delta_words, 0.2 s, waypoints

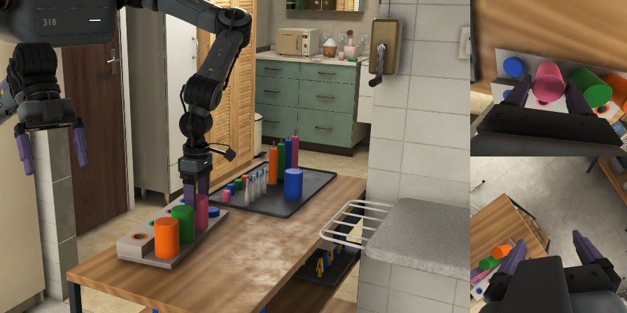R -338 325 1016, 25 89 -38, -80 -3 -60, 94. L -95 531 1354, 0 100 0, -37 0 -93, 70. Camera 619, 0 29 96, 100 -1 0

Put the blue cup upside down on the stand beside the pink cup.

R right 0 L right 3 up 29 away 1 cw 1
